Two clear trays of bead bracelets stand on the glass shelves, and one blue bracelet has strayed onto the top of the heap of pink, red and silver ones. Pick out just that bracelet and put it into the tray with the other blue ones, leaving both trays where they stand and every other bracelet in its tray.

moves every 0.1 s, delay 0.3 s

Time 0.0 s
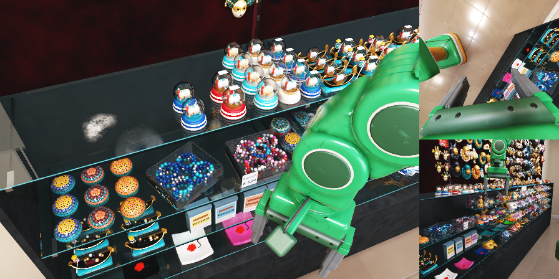C545 R528621311491600497412493547094e590536281

hold
R501502502500502501500
R501504506500504502500
R502507512500508504500
R502509517500512506497
R503511520499514508500
R503511523500515509500
R504512523500516508500
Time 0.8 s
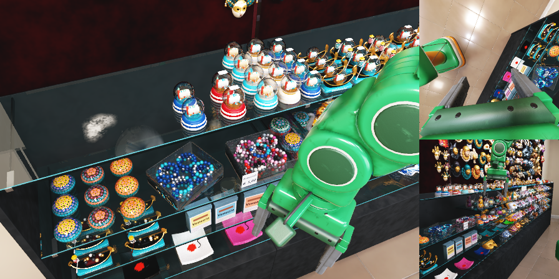C545 R528623315486599498417489555091e591537282

R503512523500516509497
R503511524500516509500
R504512524500516509500
R504512524500516509500
R504511523500516509500
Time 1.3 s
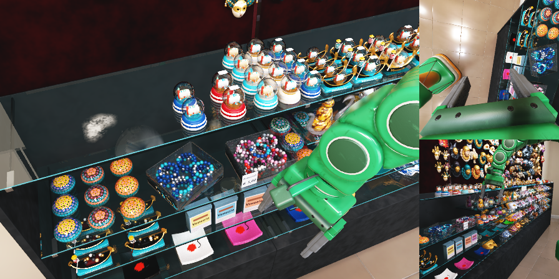C545 R530630327471596503439479576088e599539289

R504511523501516508500
R504512524500516508496
R504512524500516509500
R504511524500516509500
R505512524500516509500
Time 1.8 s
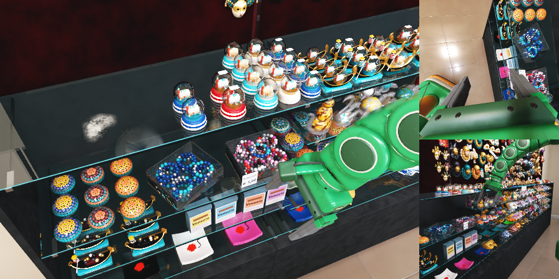C545 R532636339460591512466472590088e604543294

R505513523500516508500
R504512524500516508500
R503510525501517509496
R504511524500517509500
R505512524500516508500
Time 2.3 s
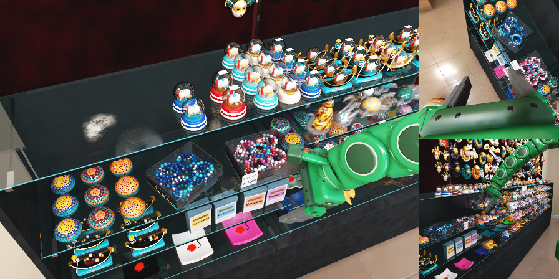C545 R534644354451583526502471596084e607548299

R505513524500516508500
R505513523500516509500
R505512524500516509500
R505512524500516508496
R505513524500516508500
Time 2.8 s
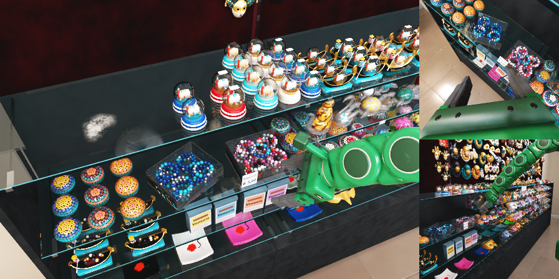C545 R537651367448575541535475590080e607554304

R506512525501517508497
R506512524500517508500
R505512523500516509500e491515510
R505513523500516509500e491516511
R506513523500516508500
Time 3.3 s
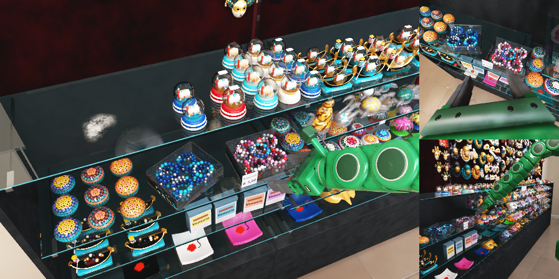C545 R540657381452567557565483574075e605562311

R506513522500515507500
R505511520500514507497
R504508515500511506500
R503505510501508504500
R501503505500504502500
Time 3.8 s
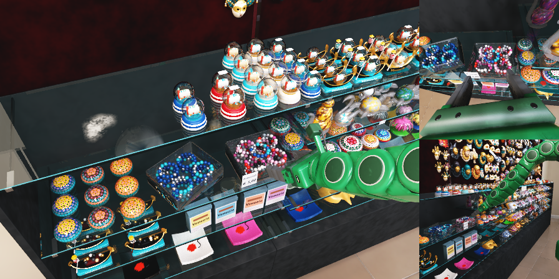C545 R543664394461561569585495553073e601571318

R499502502500502501500
R499500501
hold
hold
hold
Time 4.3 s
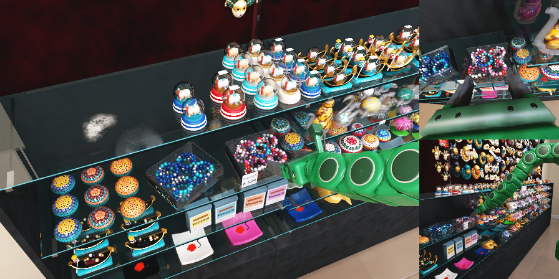C545 R544666398465559573590500544072e599574320

R496502506503500501500
R490504514505500502500
R485506522507500503500
R481506526508499504500
R482506528506500503500
R485506526504500502500
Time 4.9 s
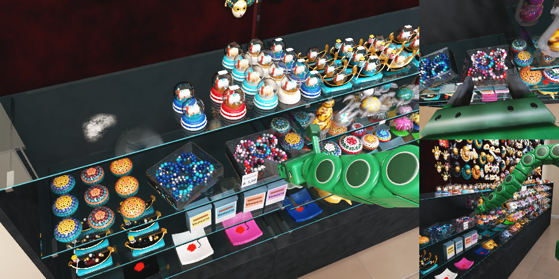C545 R542667401464556575590500543072e599578323

R488502521e488511509
R492501514
hold
R499499501
hold
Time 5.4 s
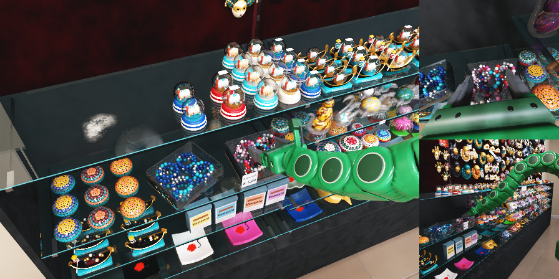C545 R533670415461547579590500544072e594589332

hold
R499504502
R498507503
R497507503
R497505503
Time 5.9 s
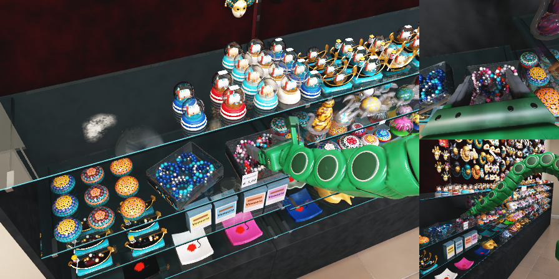C545 R533670416461547579590500544072e592589333

R499503502
hold
hold
R500499500500500500482
hold
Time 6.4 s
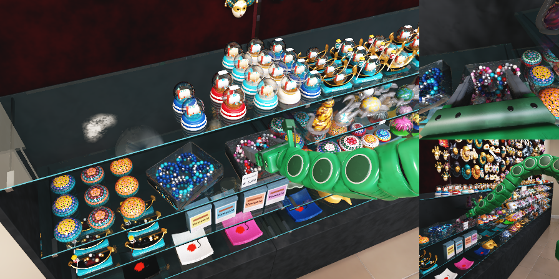C545 R531674417461547579590500544072e591593334

hold
hold
R500499500
R500495500
R501490500501500500500
R500489500502500501500
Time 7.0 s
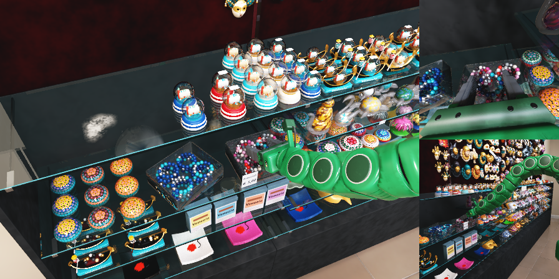C545 R531673417461547579590500544057e591592334

R500491500
R500495500501500500500
hold
hold
R491500499
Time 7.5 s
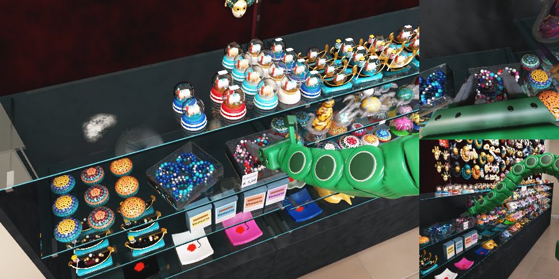C545 R531669417461545580590500544057e592590333

R481500498500499500500
R470499497501498501500
R461499496501497501500
R455501495500496500500
R452501494500496500500
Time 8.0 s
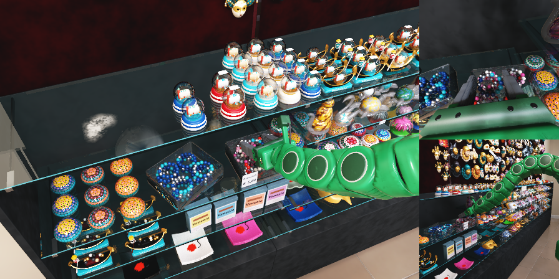C545 R526669417460545580589500545057e588591333

R451500494501496501500
R451500494501496501500
R451500495501496501500
R452502494501495500500
R459500496501496501500
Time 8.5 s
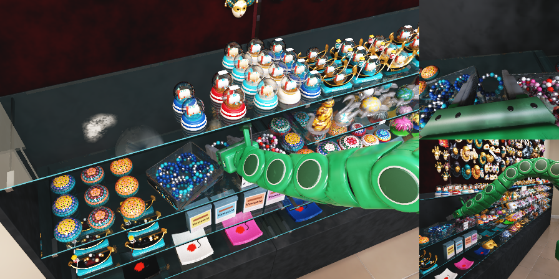C545 R501669415455544578586500550057e570595329

R469502496500497501500
R482507498
R493509499
R499507500
hold
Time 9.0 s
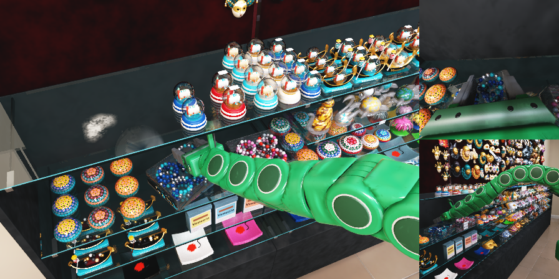C545 R480670413450543575583500555057e555603325

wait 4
R501499500
hold
hold
hold
R500500500500500500511
